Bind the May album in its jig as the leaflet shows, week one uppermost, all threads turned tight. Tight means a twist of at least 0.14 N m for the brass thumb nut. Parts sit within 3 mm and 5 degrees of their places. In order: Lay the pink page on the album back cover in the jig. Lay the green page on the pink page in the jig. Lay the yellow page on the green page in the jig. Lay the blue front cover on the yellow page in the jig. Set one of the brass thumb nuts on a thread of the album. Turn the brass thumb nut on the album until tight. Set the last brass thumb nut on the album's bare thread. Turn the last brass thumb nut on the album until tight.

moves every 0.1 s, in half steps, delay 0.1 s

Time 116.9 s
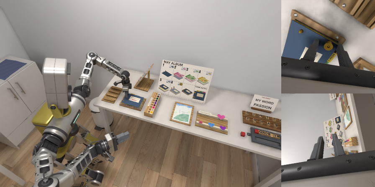C545 R478715379586507550500599486023e410673294 L465763508500600501507499600047e401684531

L491464535500442500500
L485468561500416500500
L481480581500400500500
L480494591500396500500
L477500594500396500500
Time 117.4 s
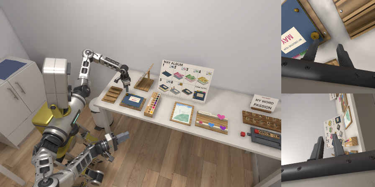C545 R478715379586507550500599486023e410673294 L462756519500600501450499586047e395676528

L477502594501396498500
L477506594501394498500
L479510592500394500500
L479512592500396500500
L479512592500396500500
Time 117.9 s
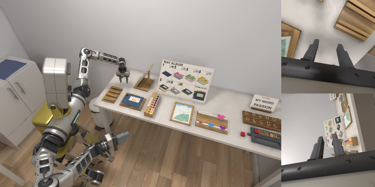C545 R478715379586507550500599486023e410673294 L456757545500600500400500505047e393672526

L477512591501396498500
L477512591500396500500
L479512590500400500500
L481512581502410501500
L486508562502436501500
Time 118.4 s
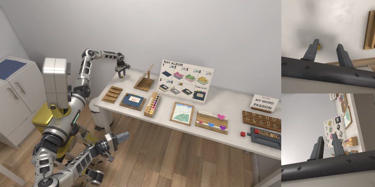C545 R478715379586507550500599486023e410673294 L449760569500600499439499421047e398677528

L492504540500462500500
L496502520501484498500
hold
hold
hold
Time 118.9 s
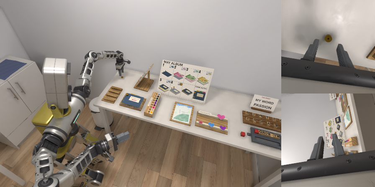C545 R478715379586507550500599486023e410673294 L447762579500600500469500405047e401681530

L500518500
L501534498
L501542498
L501540498
L500532500
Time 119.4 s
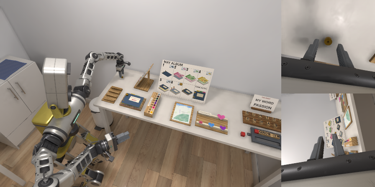C545 R478715380586507550500599486023e410673294 L447768579500600500469500405047e402684531

L500520500
L500508500
hold
hold
hold
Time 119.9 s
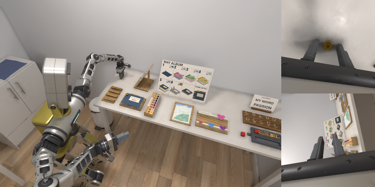C545 R478715379586507550500599486023e410673294 L447772579500600500469500405047e402686531

L500500500500500500460
L500500500500500500460
L500500500500500500460
L500500500500500500479
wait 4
L501482496
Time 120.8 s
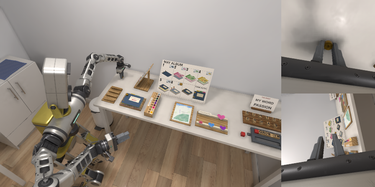C545 R478715379586507550500599486023e410673294 L447772579500600500469500405021e402686531

L503464487
L508452451
L510452411
L512458384
L514466373499496502500
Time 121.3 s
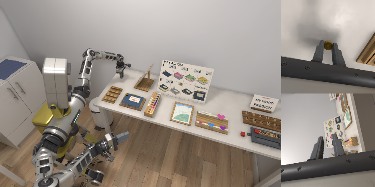C545 R478715380586507550500599486023e410673294 L449762565500600501469501405021e399675528

L514474370499478502500
L514478375497456500500
L511484391498426499500
L511488407498402499500e539440442
L510490414498390499500
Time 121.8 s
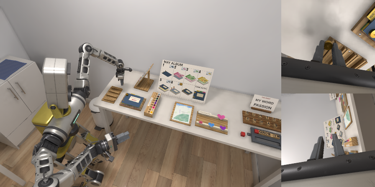C545 R478715380586507550500599486023e410673294 L453756534500600501510501400021e399657516

L511492417499390502500
L510494424499398502500e539464442
L509496431498406499500e512482471
L508496433498410499500e492494493
L508494433500408500500e492498501
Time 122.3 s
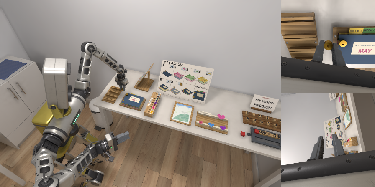C545 R478715379586507550500599486023e410673294 L456755513500600500586500449021e410645501

L509494431500406500500e496498499
L510494430500406500500e500500500
L509494431500412500500e504500498
L506496444500432500500e506500500
L504498461498458499500e506500500
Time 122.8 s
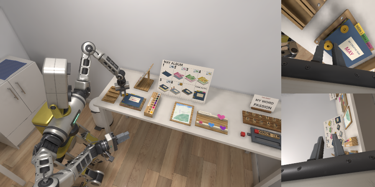C545 R478715379586507550500599486023e410673294 L458753494500600501596500528021e409645500

L503500481497480500500e502502501
L500500494e500502503
Le499500502
hold
L500502500
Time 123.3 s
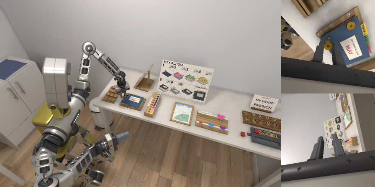C545 R478715380586507550500599486023e410673294 L458753491500600500591500541021e410645500

L502514501e507510511
L500526503e513520522
L500530503e515520523
L499526502e515516516
L500522500e514514512
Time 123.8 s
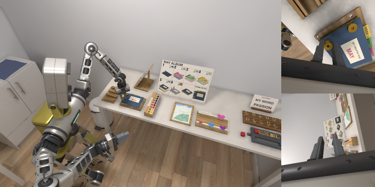C545 R478715380586507550500599486023e410673294 L458758491500600500591500541021e412648503

L500518500e508514512
L502514501e505514512
L500510500e502512513
L500508500e502510513
L500508500e501510511
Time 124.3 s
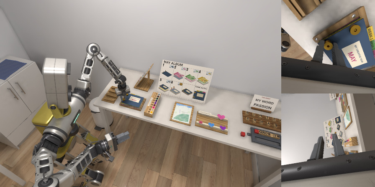C545 R478715380586507550500599486023e410673294 L459762491500600500591500541021e415652507

L500506500e502508507
Le500504503
hold
hold
L500504500500548500500e484530537
L500504500500596500500
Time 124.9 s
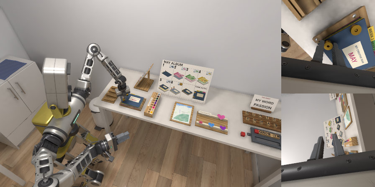C545 R478715379586507550500599486023e410673294 L459763491500600500591500541021e415653509

L500504500500618500500
L500504500500620500500
L500502500500620500500
L500502500498620499500
L500502500498620499500
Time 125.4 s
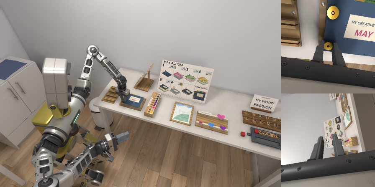C545 R478715379586507550500599486023e410673294 L458763491500600500584500445021e409663519

L500502500500620500500
L500502500500620500500
L500502500500620500500
L500502500500618500500
L500502500499618502500
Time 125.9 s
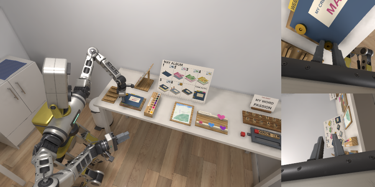C545 R478715379586507550500599486023e410673294 L458763491500600500489500401021e406671524

L501502498499618502500
L501502498500618500500
L500502500500618500500e498512506
L500502500500620500500
L500502500500620500500
